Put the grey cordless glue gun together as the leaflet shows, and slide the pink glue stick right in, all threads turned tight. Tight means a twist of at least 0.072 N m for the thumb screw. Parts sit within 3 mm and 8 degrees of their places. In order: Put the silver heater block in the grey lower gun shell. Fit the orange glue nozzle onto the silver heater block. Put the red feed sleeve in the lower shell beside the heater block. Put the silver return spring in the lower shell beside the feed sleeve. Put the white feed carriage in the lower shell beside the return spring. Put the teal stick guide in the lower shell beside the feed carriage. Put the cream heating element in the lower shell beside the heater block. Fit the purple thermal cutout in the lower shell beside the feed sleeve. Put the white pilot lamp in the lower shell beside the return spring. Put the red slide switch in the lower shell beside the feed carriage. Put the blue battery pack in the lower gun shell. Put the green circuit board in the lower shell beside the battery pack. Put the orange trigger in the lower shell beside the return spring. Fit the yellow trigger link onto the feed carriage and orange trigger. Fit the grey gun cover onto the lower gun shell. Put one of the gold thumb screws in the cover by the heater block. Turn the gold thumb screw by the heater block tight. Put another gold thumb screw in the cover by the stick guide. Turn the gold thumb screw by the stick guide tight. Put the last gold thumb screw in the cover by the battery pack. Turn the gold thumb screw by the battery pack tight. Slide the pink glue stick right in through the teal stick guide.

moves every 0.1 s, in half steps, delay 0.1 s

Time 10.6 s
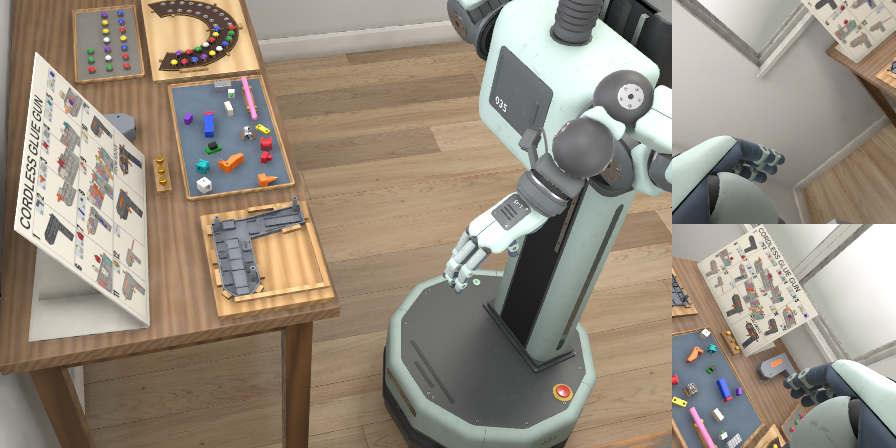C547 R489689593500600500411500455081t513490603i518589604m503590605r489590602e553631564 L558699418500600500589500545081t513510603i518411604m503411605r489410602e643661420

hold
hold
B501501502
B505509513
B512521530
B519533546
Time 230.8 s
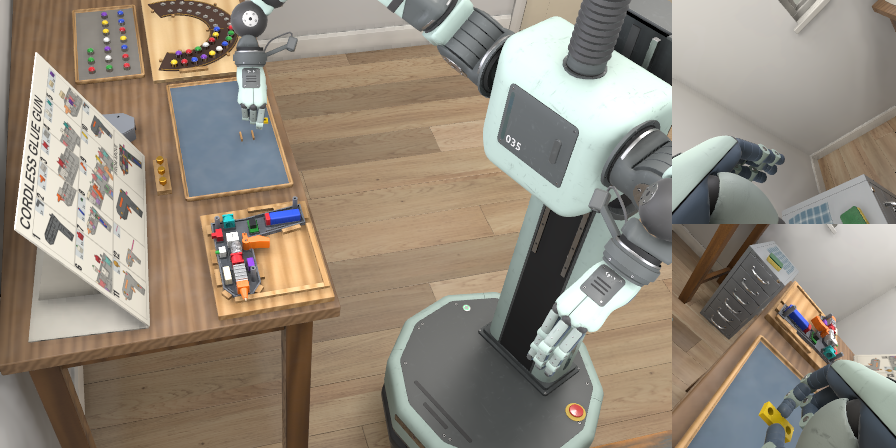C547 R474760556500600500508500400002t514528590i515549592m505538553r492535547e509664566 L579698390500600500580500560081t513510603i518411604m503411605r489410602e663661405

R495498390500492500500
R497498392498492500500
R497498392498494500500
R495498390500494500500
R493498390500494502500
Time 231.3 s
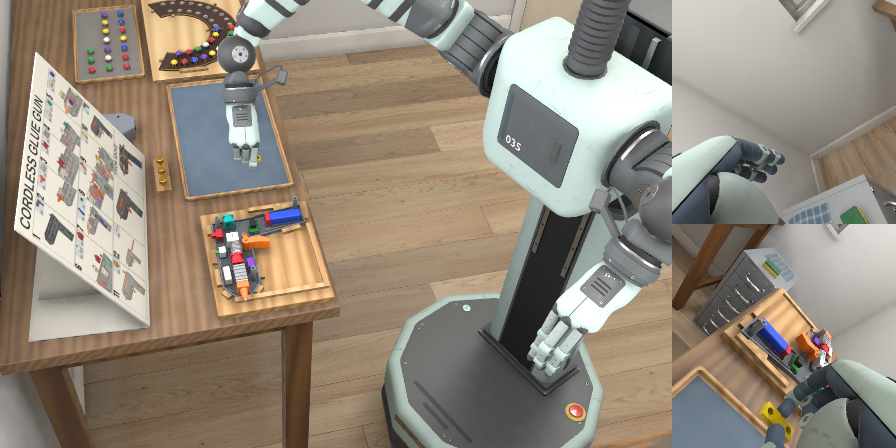C547 R472760527500600500515500401002t514528590i515549592m505538553r492535547e507662551 L579698390500600500580500560081t513510603i518411604m503411605r489410602e663661405

R495498392500492502500
R495498392498492500500
R495500396498494500500
R495506402498494500500
R499508422
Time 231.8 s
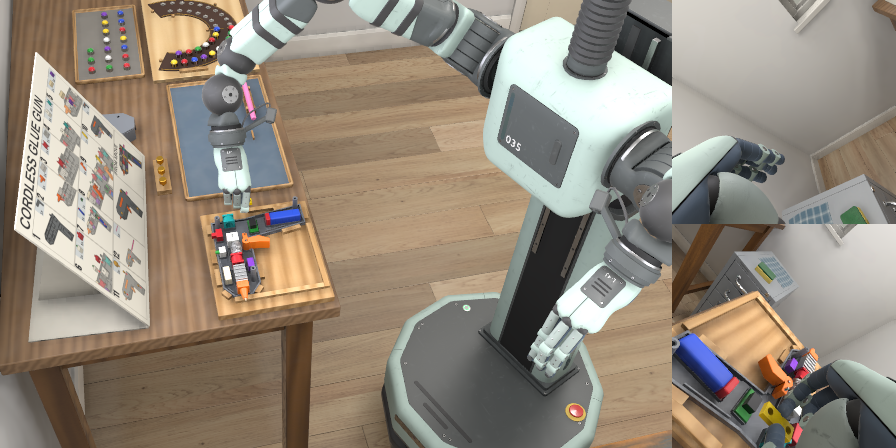C547 R470760499500600501521501402002t514528590i515549592m505538553r492535547e506665536 L579698389500600500580500560081t513510603i518411604m503411605r489410602e663661405

R500508452500498500500
R500502480
R500500496
hold
hold
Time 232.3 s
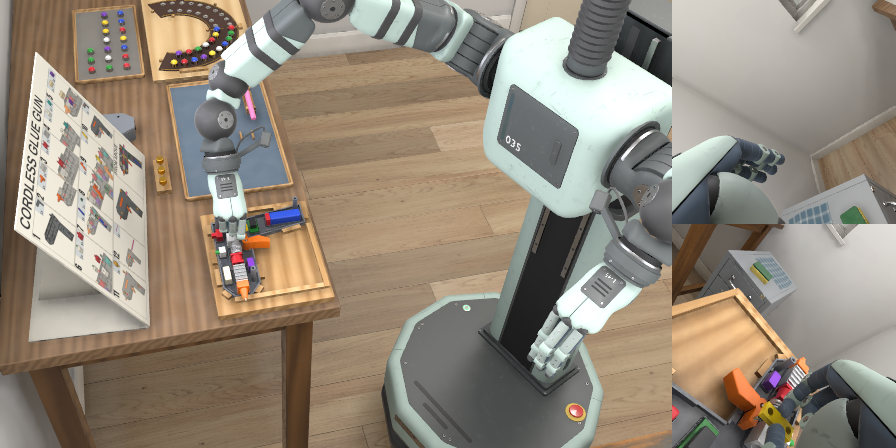C547 R469761487500600501523501403002t514528590i515549592m505538553r492535547e505668530 L579698389500600500580500560081t513510603i518411604m503411605r489410602e663661405

hold
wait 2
R500500504t501504499i501494497r500501500
hold
hold
R502498502
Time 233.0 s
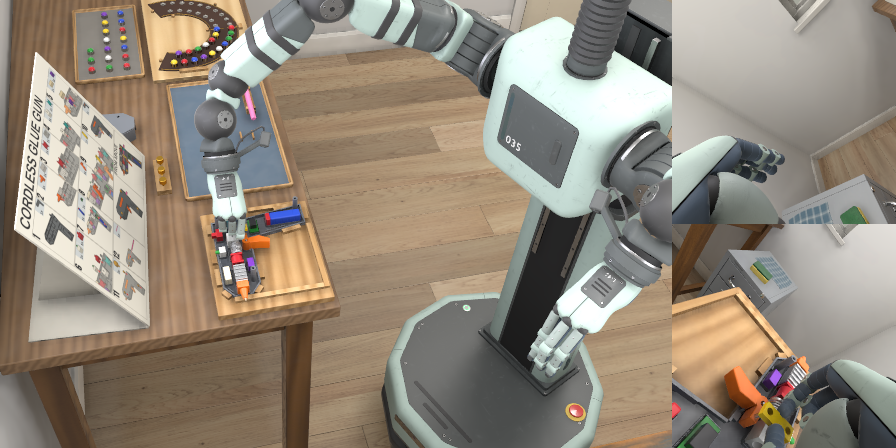C547 R469762487500600501523501403003t515528591i515548592m505538553r492536547e505669531 L579698390500600500580500560081t513510603i518411604m503411605r489410602e663661405

hold
R502498502500498500500
hold
R502500500500498500500
R504500500502496498500
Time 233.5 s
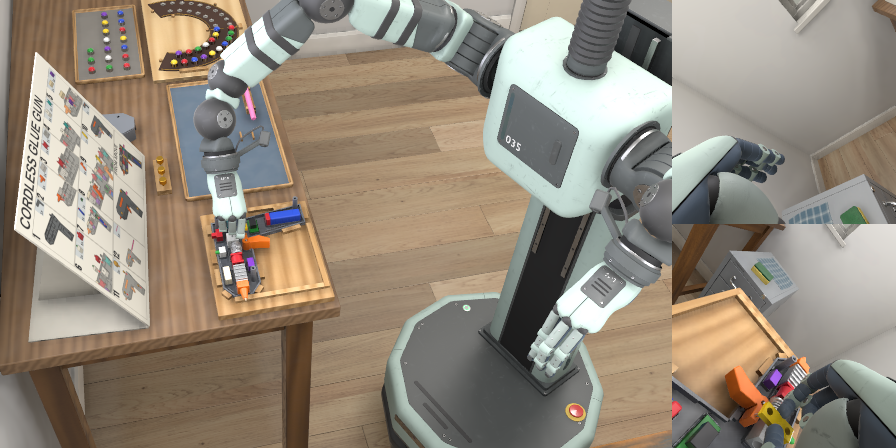C547 R469761487500600501524501403003t515528591i515548592m505538553r492536547e505669531 L579698390500600500580500560081t513510603i518411604m503411605r489410602e663661405

R504500500
R502506500502498498500
R502510502
R500514502
R500512502
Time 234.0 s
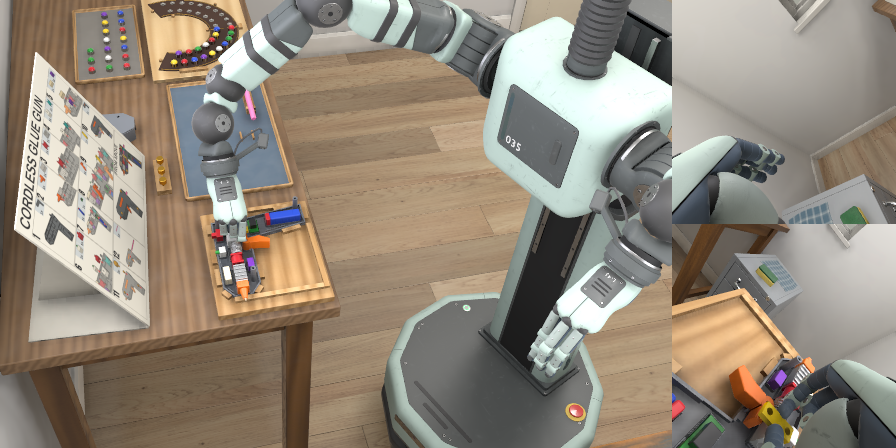C547 R469763487502600502526502404003t515528591i515548592m505538553r492536547e505670530 L579698389500600500580500560081t513510603i518411604m503411605r489410602e663661405

R502510502
R502506502
hold
hold
hold
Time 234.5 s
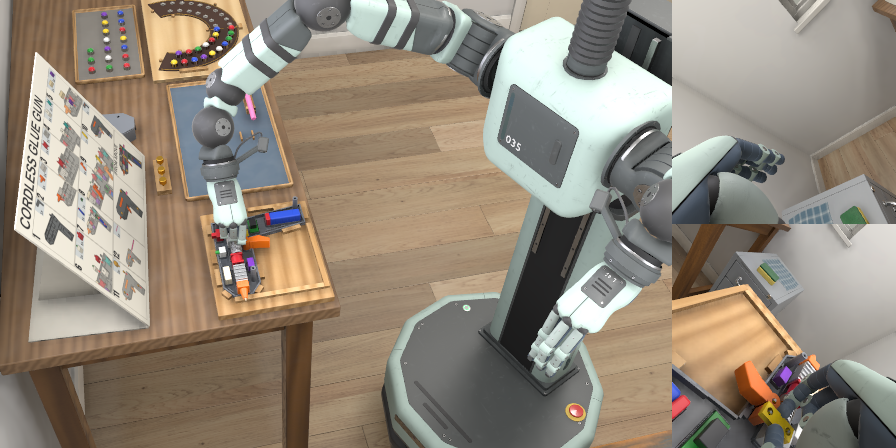C547 R469765487501600502526502404003t515528591i515548592m505538553r492536547e504672530 L579698390500600500580500560081t513510603i518411604m503411605r489410602e663661405

Ri501496497
Rt500502499i500498499
Rt500499500i500500501
Ri500501500
Rt500499500
Rt500499500i500502500
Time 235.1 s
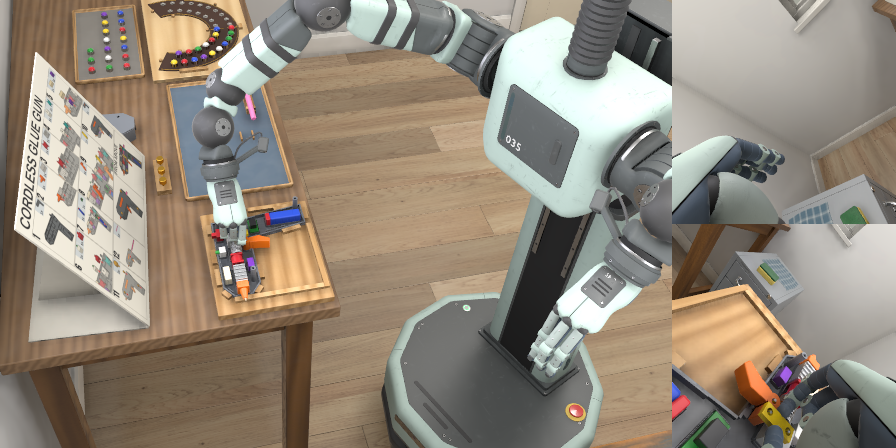C547 R469765487501600502526502404004t515526591i515549592m505538553r492536547e504672530 L579698389500600500580500560081t513510603i518411604m503411605r489410602e663661405

Rt500498500i500502500
Rt500495501i499504500
Rt500495501i499504500
Rt500495500i499504500
Rt500499500
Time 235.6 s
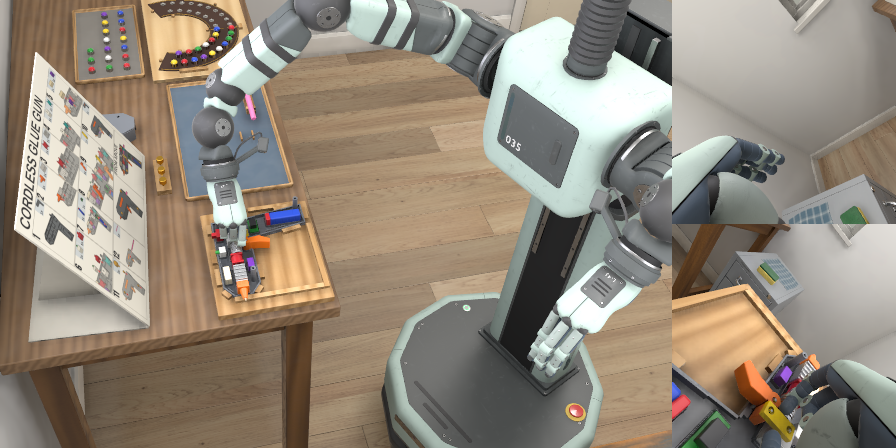C547 R469765487501600502526502404011t514522591i515553591m505538553r492536547e504672530 L579698389500600500580500560081t513510603i518411604m503411605r489410602e663661405

Rt500502500
hold
R500496504
R500490504i500500501
R502476502m500499502r500499502
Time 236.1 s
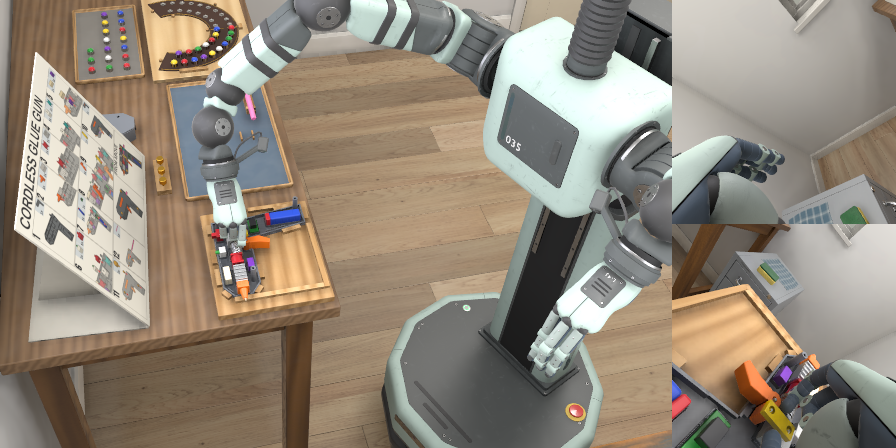C547 R469765488501600502526502404011t514523591i514555591m505538553r492536547e504672530 L579698389500600500580500560081t513510603i518411604m503411605r489410602e663661405

R502458502m500500505r500499504
R500452504m500500505r500498505
R494456506m500500505r500499505
R492470506i500500499m500500504r500499504
R492486506m500499504r500500503
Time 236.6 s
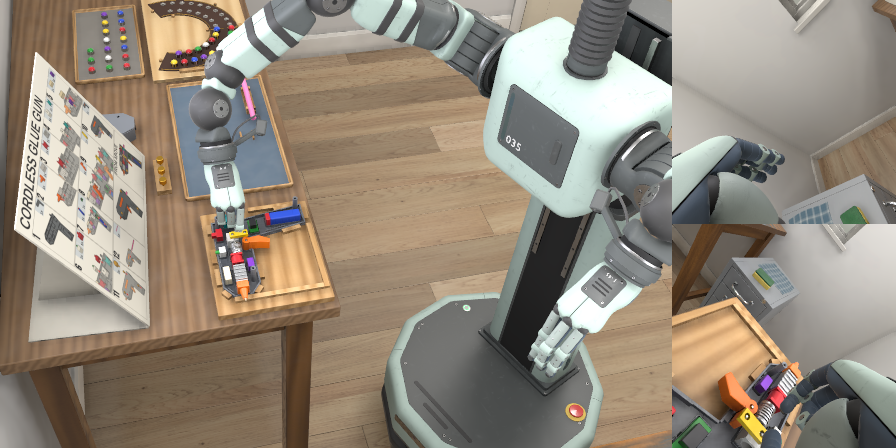C547 R468755488501600502526502404010t514523591i514555592m505537559r492534553e506666532 L580698390500600500580500560081t513510603i518411604m503411605r489410602e663661405

Rt500501500
hold
R500498502
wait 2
Rt500499501i499502503
Rt500492508i498510510
Rt500479513i498523513
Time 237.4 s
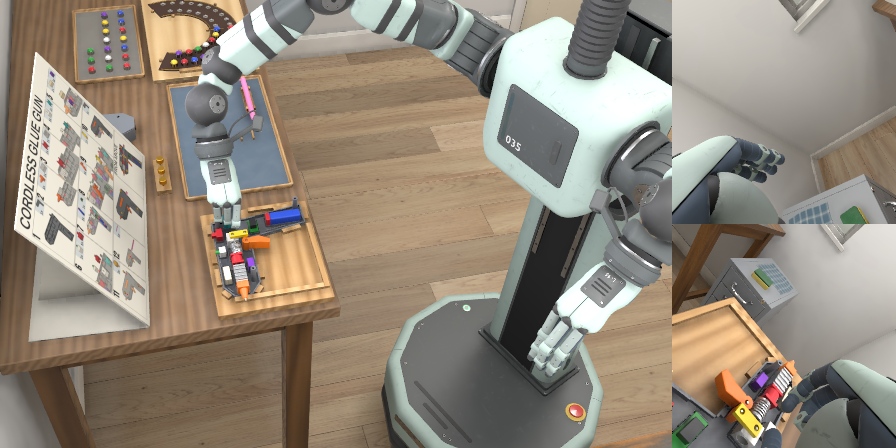C547 R467754489502600502526502404009t514524591i514556592m505536562r492534555e506666533 L579698390500600500580500560081t513510603i518411604m503411605r489410602e663661405

Rt500471511i499526509
Rt499474504i500520502
Rt498485499i501511499
hold
hold
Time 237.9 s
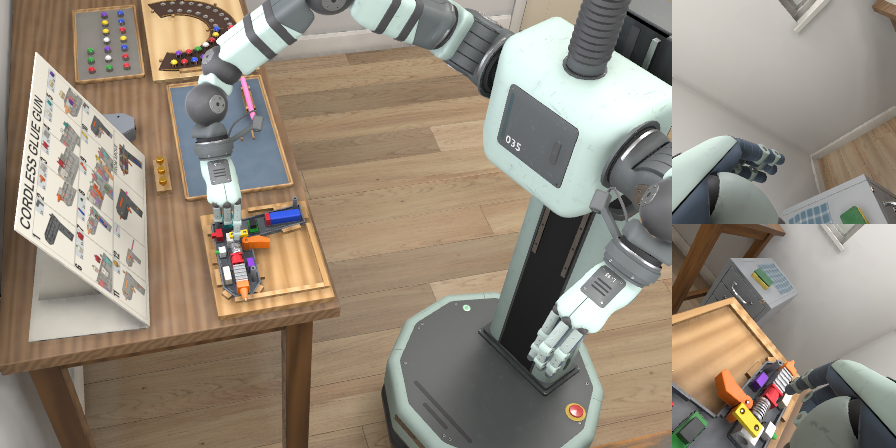C547 R467754489502600502526502404057t514492604i512587604m505536562r492534555e506666533 L579698390500600500580500560081t513510603i518411604m503411605r489410602e663661405

hold
Rt500499500 B500499501
B501492505
B503479512
B506464519
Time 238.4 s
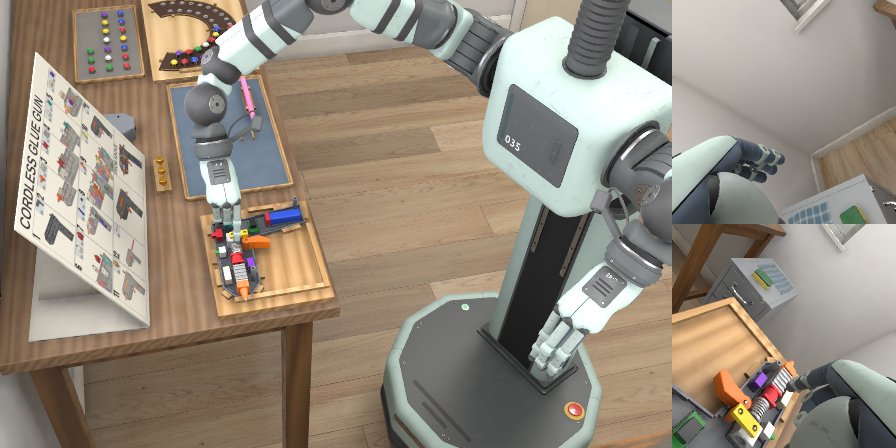C547 R466754488501600502527502404061t513489603i513589604m505536562r492534555e505666533 L580699390500600500579500561081t513510603i518411604m503411605r489410602e663661406

B508452526
B509444530
B510439534
B510439534
B510444532
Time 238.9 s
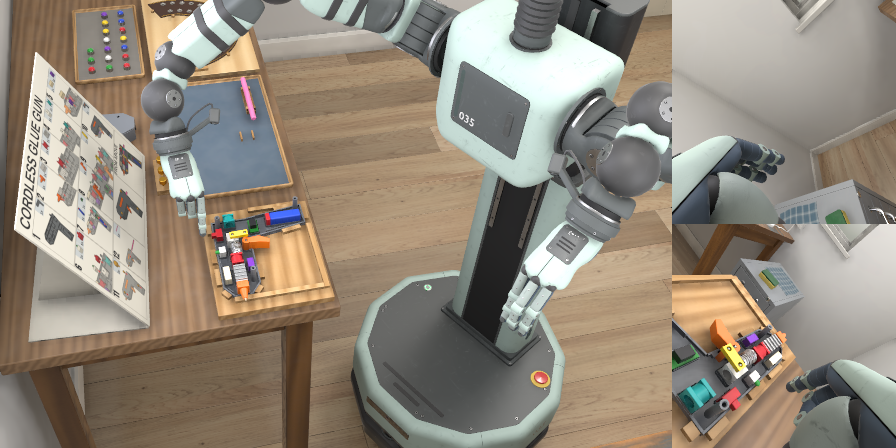C547 R449755492501600502537502407061t513489603i513589604m505536562r492534555e485667539 L571698406500600500573500569081t513510603i518411604m503411605r489410602e654661428

B508451527
B507461522
B504474515
B502489507
hold
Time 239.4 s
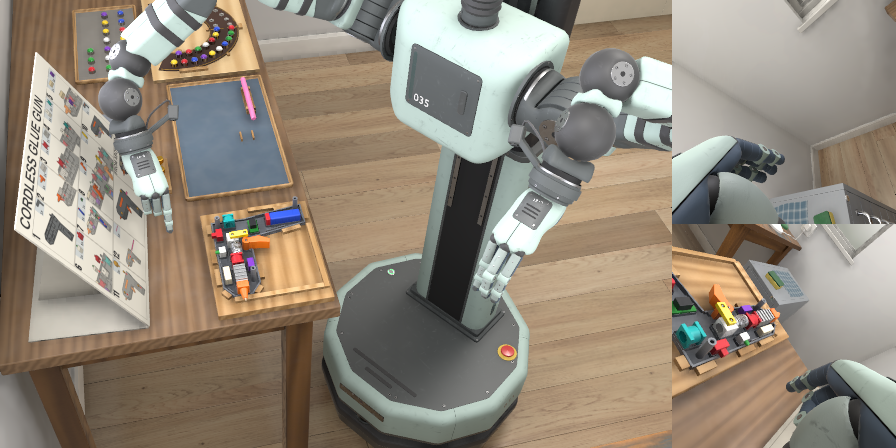C547 R435755493502600502544501410061t513489603i513589604m505536562r492534555e466666543 L564698417500600500567500575081t513510603i518411604m503411605r489410602e644661448

hold
hold
R498502504
hold
hold
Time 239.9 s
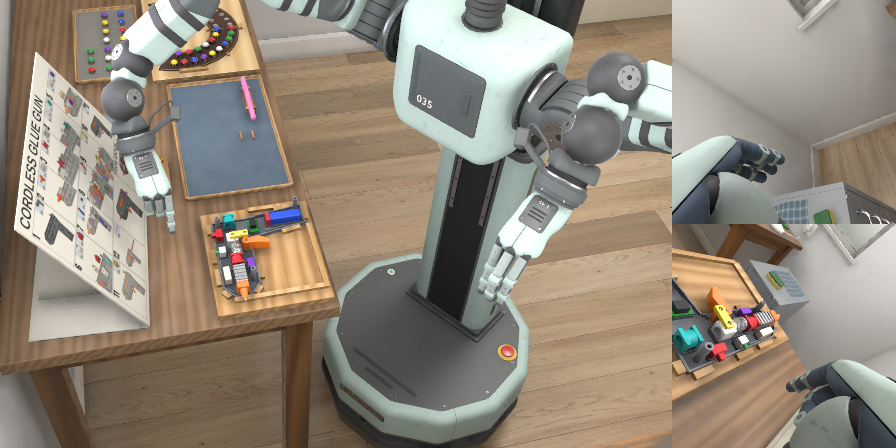C547 R436754492501600502544502410061t513489603i513589604m505536562r492534555e466666543 L565698416500600500567500575081t513510603i518411604m503411605r489410602e644661448

hold
hold
R500498504t500503501i500498501
R496498508
R492500518500502502500t500507502i500494502m500500499r500500499
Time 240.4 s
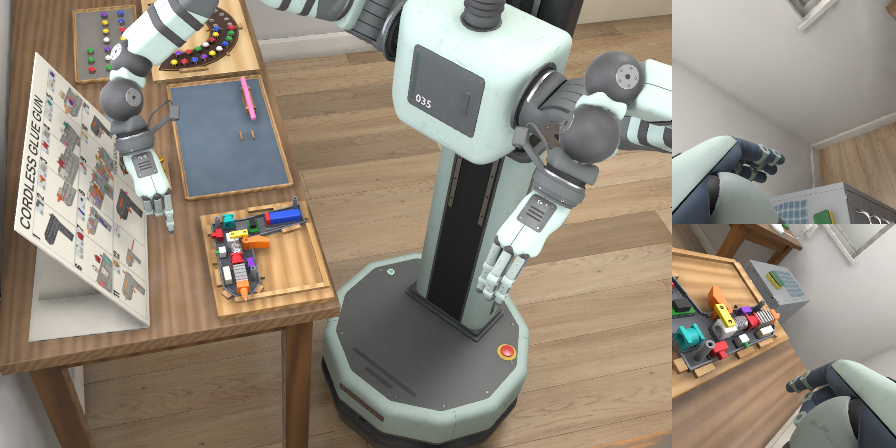C547 R436754492501600502544502410059t513491604i513588604m505536562r492534555e465666543 L565698416500600500567500575081t513510603i518411604m503411605r489410602e644661448

R488500524498502504500t500502501i500498501m500501500r500499500
R488498530498504506500t500503501i500497501r500499500
R488498534500504506500t500499500i500501500m500500501r500500501
R490498534500502506500
R490500536498502506500
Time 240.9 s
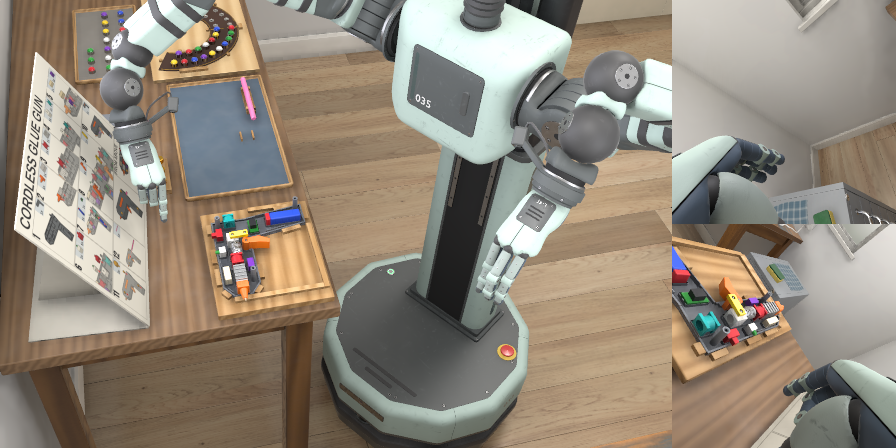C547 R432754499497600502542503409053t513494605i513584606m505537562r492533555e466665545 L565698417500600500567500575081t513510603i518411604m503411605r489410602e644661448

R492500538498504506500
R496498540
R500498542500504504500
R502500544500504506500
R504498544498502506500
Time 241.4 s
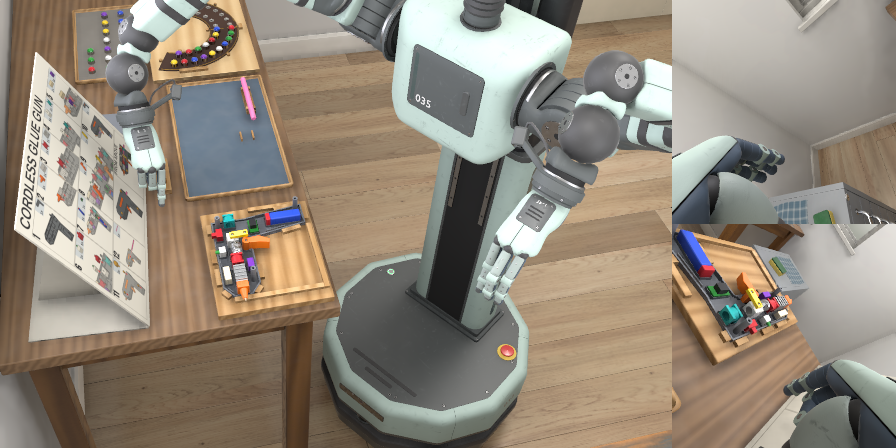C547 R431755509493600501539504408054t513493604i513584606m505536563r492534556e466661549 L565698417500600500567500575081t513510603i518411604m503411605r489410602e644661448

R506498546498502506500
R506498548498504506500
R508500548500504506500
R510500548500502504500
R512498550500502504500
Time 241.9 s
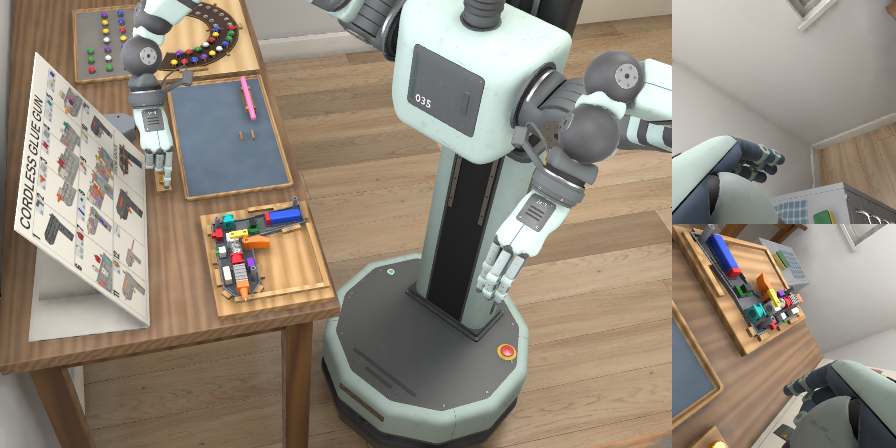C547 R432755521487599500536504407054t513493604i513584606m505536563r492534556e468657553 L565698417500600500567500575081t513510603i518411604m503411605r489410602e644661448

R512498552498504506500
R512498552498504506500
R510500550498502504500
R508500548500502504500
R508500548500504506500
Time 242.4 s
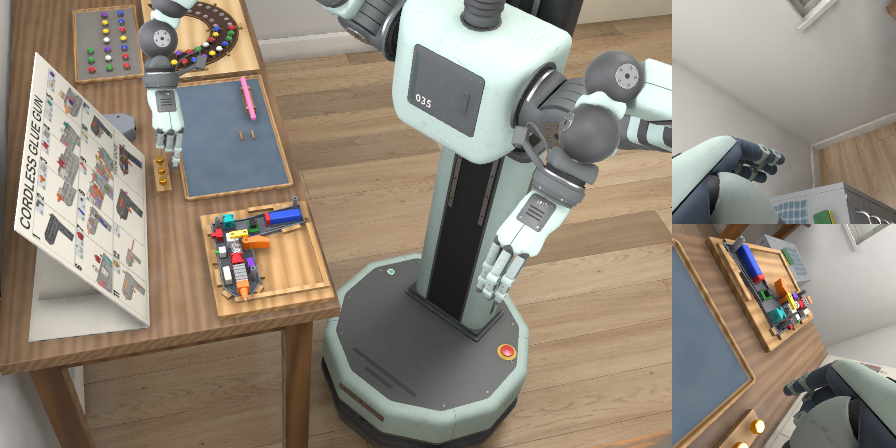C547 R434755534483599498534504406054t513493604i513584606m505536563r492534556e470654558 L565698417500600500567500575081t513510603i518411604m503411605r489410602e644661448

R508498548498504506500
R506498546498502506500
R504500544498502504500
R500500542498504504500
R498498542498504504500
